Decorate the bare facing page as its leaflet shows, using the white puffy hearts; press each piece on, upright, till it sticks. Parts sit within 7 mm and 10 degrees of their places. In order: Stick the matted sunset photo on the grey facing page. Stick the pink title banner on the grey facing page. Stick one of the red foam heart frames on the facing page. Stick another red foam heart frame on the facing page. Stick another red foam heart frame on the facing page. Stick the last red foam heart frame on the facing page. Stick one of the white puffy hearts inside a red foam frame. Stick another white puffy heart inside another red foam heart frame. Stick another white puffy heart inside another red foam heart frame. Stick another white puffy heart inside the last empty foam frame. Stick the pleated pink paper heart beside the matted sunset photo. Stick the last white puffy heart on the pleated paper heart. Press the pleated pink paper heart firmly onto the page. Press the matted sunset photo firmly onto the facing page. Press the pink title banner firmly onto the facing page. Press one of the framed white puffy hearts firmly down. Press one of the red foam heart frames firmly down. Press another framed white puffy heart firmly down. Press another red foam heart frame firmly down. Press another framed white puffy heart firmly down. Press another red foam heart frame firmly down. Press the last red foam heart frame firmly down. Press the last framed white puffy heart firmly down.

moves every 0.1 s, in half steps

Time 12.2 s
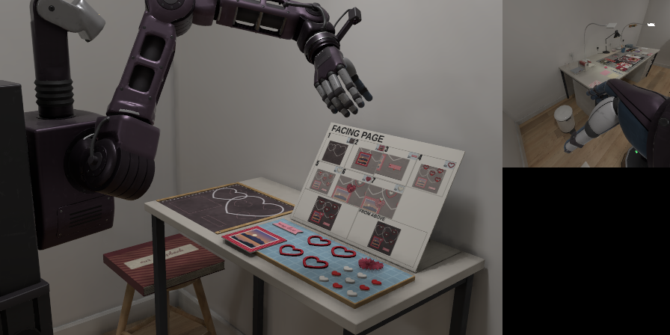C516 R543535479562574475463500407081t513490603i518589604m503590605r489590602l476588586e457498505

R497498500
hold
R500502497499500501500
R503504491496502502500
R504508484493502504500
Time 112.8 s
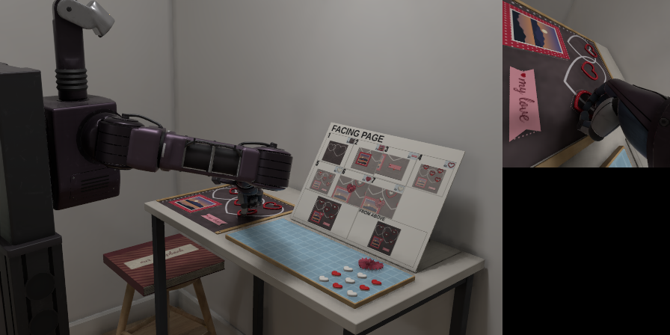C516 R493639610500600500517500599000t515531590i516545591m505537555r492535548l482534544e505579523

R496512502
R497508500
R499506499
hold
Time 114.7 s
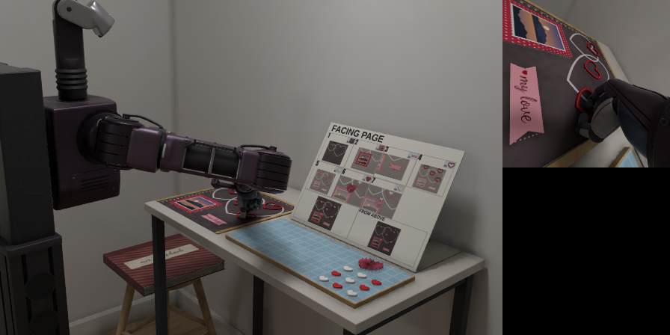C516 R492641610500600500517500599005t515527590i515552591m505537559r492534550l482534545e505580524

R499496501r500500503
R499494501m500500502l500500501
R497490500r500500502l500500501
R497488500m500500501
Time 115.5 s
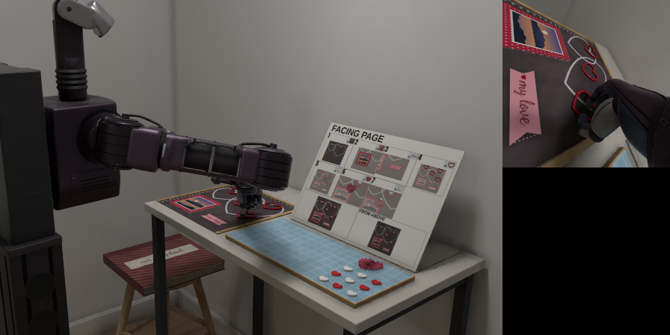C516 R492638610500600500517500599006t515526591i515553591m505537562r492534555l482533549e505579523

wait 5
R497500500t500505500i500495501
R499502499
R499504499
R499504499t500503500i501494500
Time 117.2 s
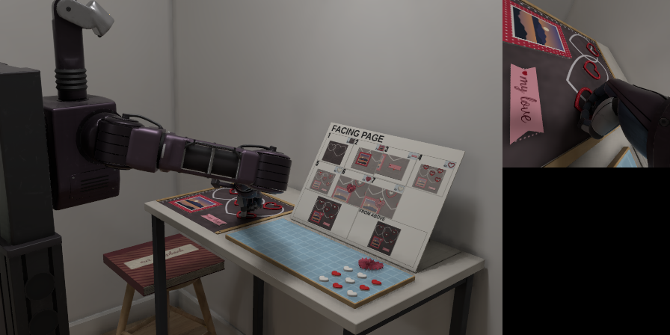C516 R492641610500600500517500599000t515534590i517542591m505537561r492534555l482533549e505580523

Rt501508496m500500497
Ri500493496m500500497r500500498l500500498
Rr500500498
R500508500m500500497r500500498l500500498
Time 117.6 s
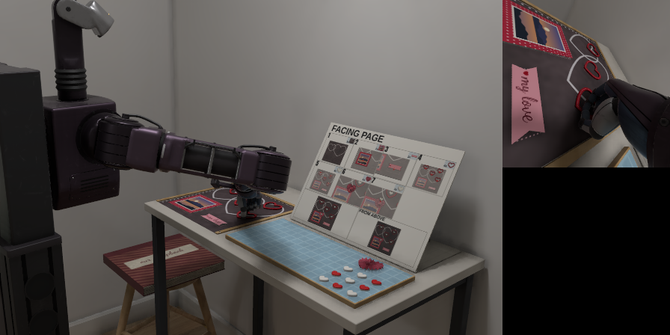C516 R492641609500600500517500599000t514534590i517541590m505537558r492534552l482533547e505580523

Rr500500498l500501498
Rl500500499
R501496499t501504498i500498498
R504484496t501495501i499509501m500500502r500500502l500500501
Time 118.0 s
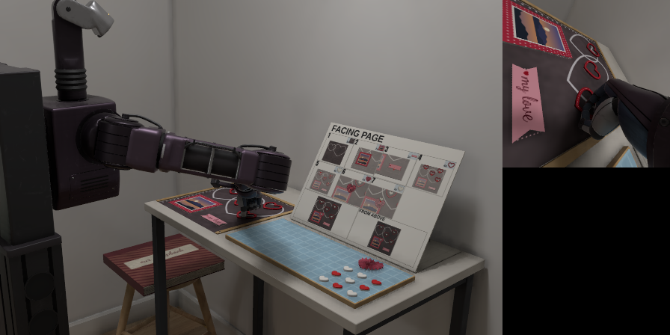C516 R492640609500600500517500599000t514533590i516542591m505537555r492534550l482533545e505580523

R510468487t500486501i498518501m500500506r499501504l500500503
R518458473t500484502i498519501e508464469
R533460454t499487501r500500503
R545468438m500500502r500500502l500500501
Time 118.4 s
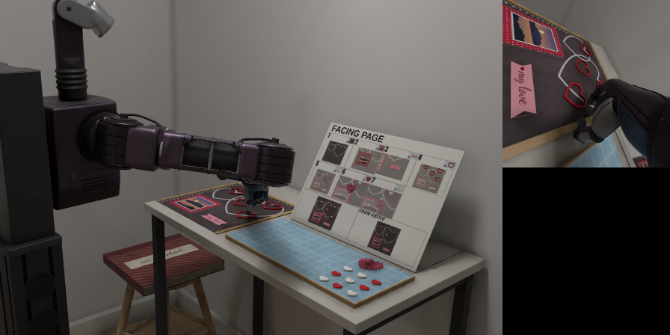C516 R498633602500600500517500599018t514518591i514561592m505537561r492534554l482534548e506574516

R555480425500502500500t499498499l500500501
R559490418r500500501l500500501
R563496413t500500499
R564496415
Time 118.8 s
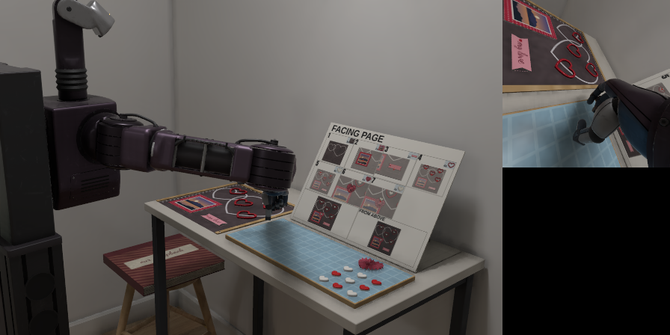C516 R511631585500600500518500598019t513517590i514562592m505537562r492534555l482533549e504571499

R563496416
R561496415500502500500
R563498413
R563498413
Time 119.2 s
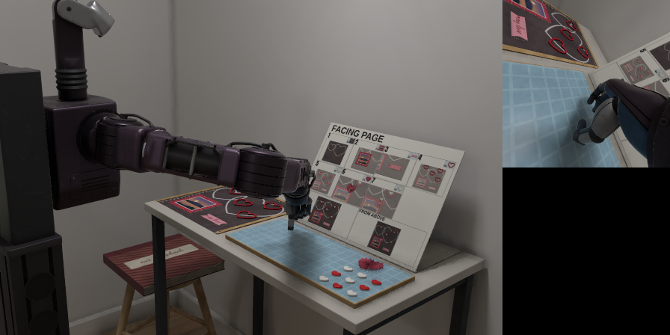C516 R524630567500600501519499598019t513517590i514562592m505537562r492534555l482533549e499569485

R561498415
R563498413
R563498413497502500500
R564500415
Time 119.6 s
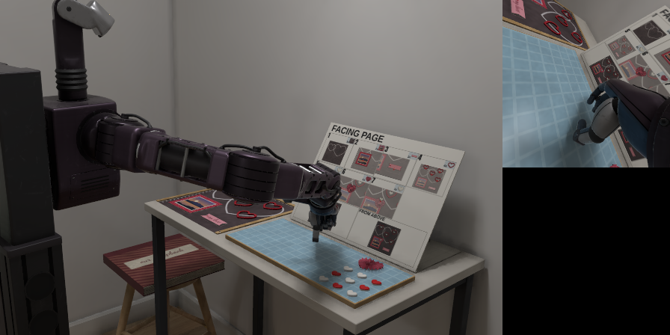C516 R537630548500600500519500598019t513517590i514562592m505537562r492534555l482533549e495569476

R561502418
R560502419
R553504426
R545508438
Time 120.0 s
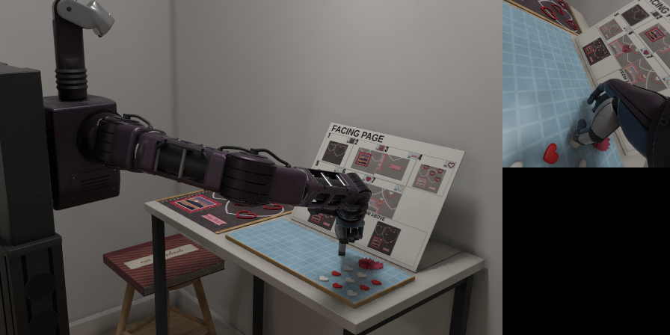C516 R550631532499600500519500598019t513517590i514562592m505537562r492534555l482533549e494569474

R534510452
R527508462e509498511
R515504478
R505500491
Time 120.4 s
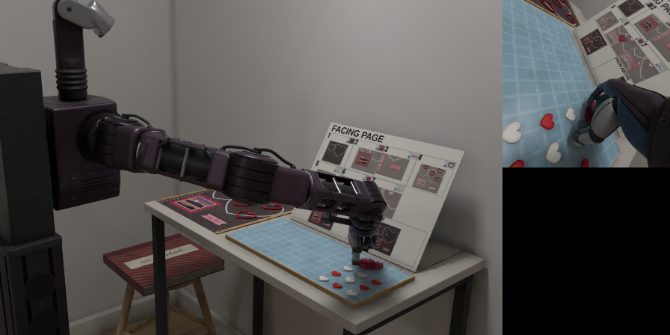C516 R555632525500600500519500598019t513517590i514562592m505537562r492534555l482533549e495569476

R499500499500502500500
hold
hold
R486512500501500499500
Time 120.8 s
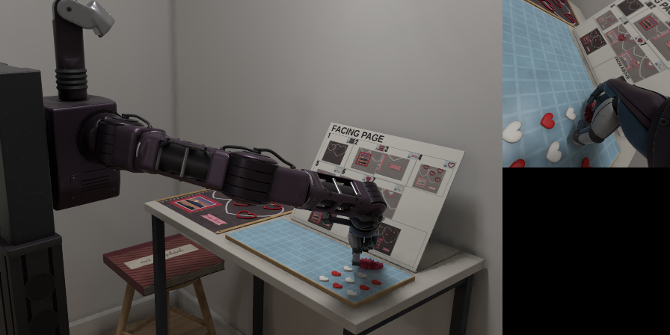C516 R555632525500600500520500598019t513517590i514562592m505537562r492534555l482533549e495569476

R477524501504500498500
R482526499
R489520500
R493514502
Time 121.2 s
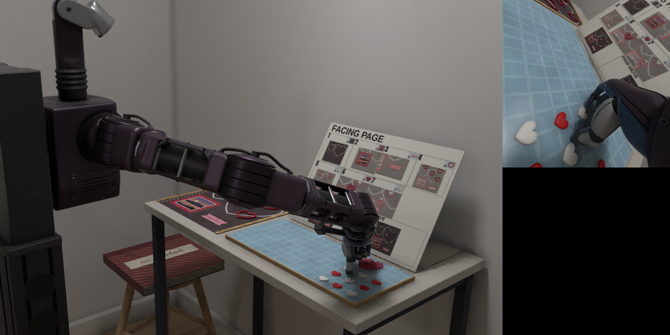C516 R551638525500600502520498598019t513517590i514562592m505537562r492534555l482533549e494570474

R496508502
R499502501
hold
Ri499500500
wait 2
Rt501505500i501495500l501499501
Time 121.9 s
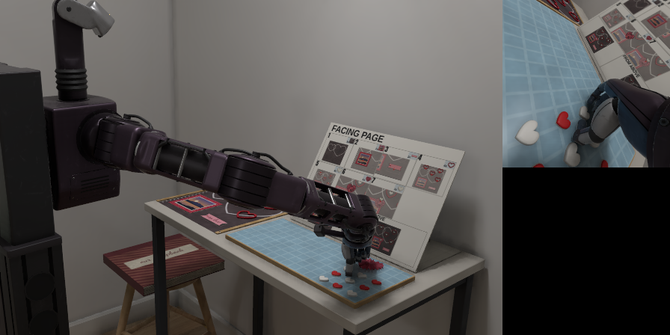C516 R551639525500600502520498598019t513517590i514562591m505537562r492534555l482533549e494571474

hold
hold
Ri500495500
hold
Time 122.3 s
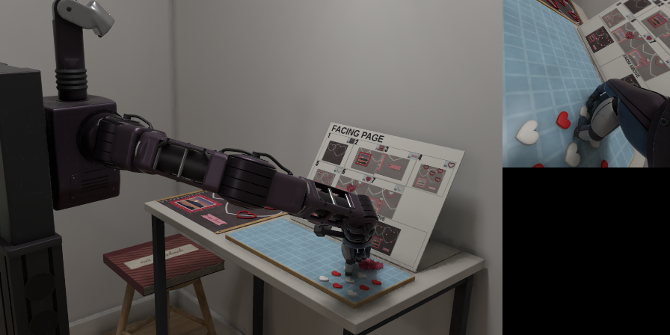C516 R551639525500600502520498598011t514522590i514555591m506537562r492534555l483533550e494571474

Rt499497500i500496500
Ri500495500
hold
Rt500499500i500500501
Rt501503500i501498499m500500499r500500499l500500499
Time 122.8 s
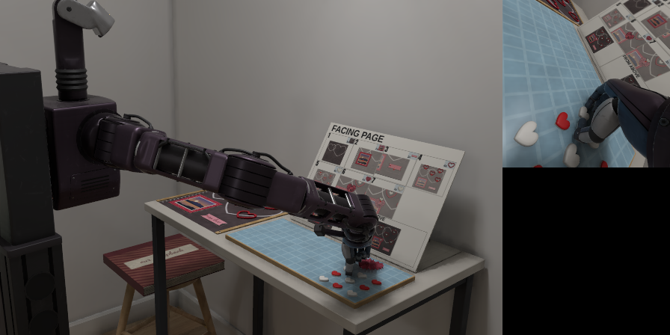C516 R551638525500600502520498598012t514519590i515552592m506537562r492534555l483533550e494571475

Rt501505499i501497498m500500497r500500497l500500498
hold
Rt500504499i500496498m500500497l501500498
Ri500495499m500500497r500500498l501500498
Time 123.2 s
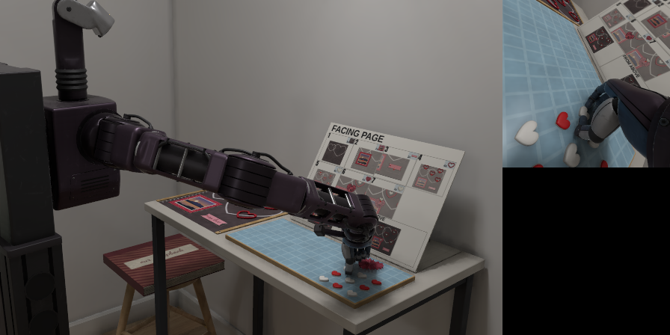C516 R551638525500600502520498598009t514523590i515552591m506537559r492534553l482533548e494570474

Rr500500498
R499496501m500500497r500500498l500500498
R499492501r500500498l500500498
R499486501
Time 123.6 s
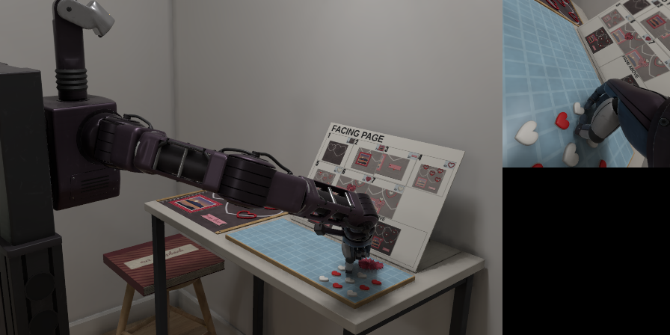C516 R551638525500600502520498598006t514525590i515549591m506537556r492534551l483533546e494570474

R499482501t501504499i501496499m500501498r500501498l500501499
R497478500m500501499l500501499
R497482500t500504501i500497501m500500508r500500506l500500505
R499490501t500503501i500497501
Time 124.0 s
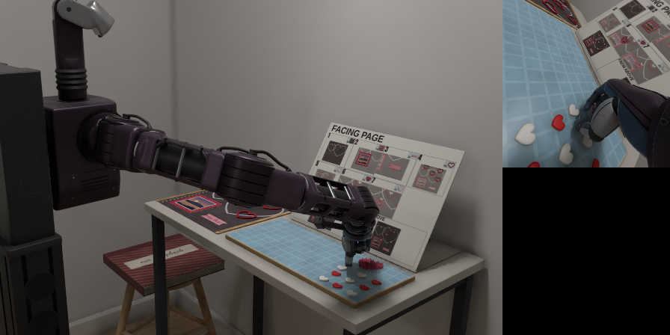C516 R551634525500600502520498598000t515529590i516545591m506537558r492534552l482533547e493569473

Rt500504501i500497501
Rt500504501
Rt500504500
Rt500499500i500503500
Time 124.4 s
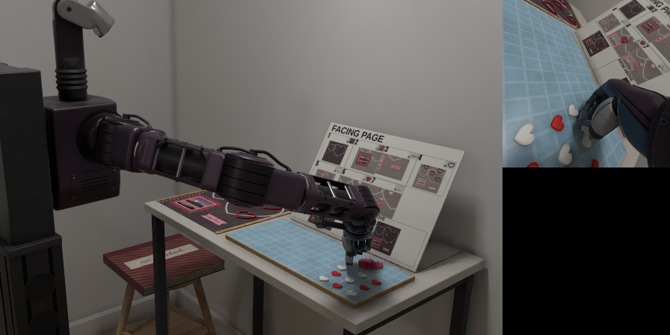C516 R551634525500600502520498598000t515533591i516543592m506537563r492534556l482533550e493569473

R496498502500492500500t499487500i498517500
R492500503500480500500t499486500i498517500
R489500503500472500500
R489500503500470500500
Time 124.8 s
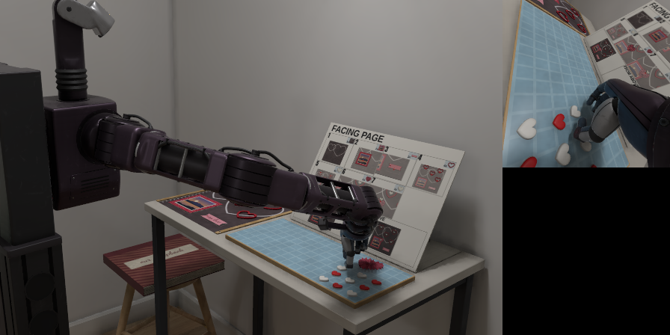C516 R550634525500600502506498600016t514520591i514560592m506537563r492534556l482533550e494570475

R489500503500470500500t500498500
R489500503500470500500
R489500503500472500500
R489500503500472500500
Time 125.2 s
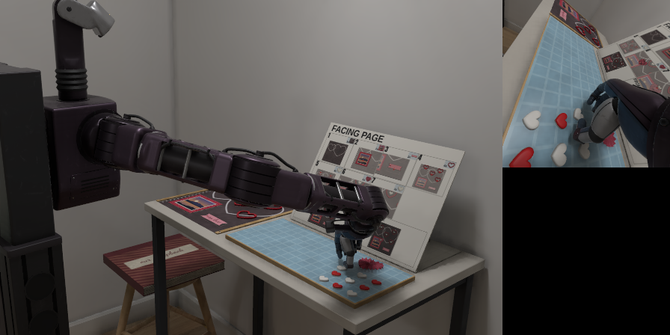C516 R548634526500600502487498599018t514518591i514561592m506537563r492534556l482533550e496571478

R492500500500480500500
R496500502500490500500
hold
hold
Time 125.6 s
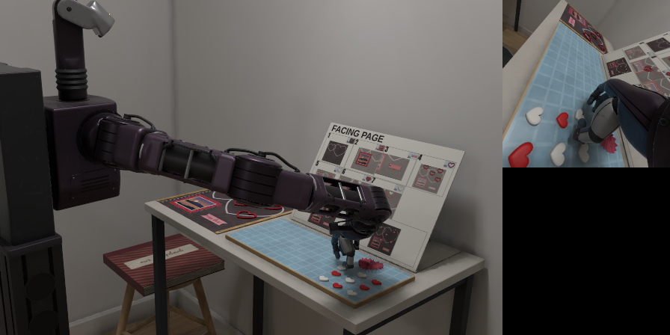C516 R548635526499600503477497597018t514518591i514561592m506537563r492534556l482533550e497572480

R497502500
R497510500
R499514501
R499514501
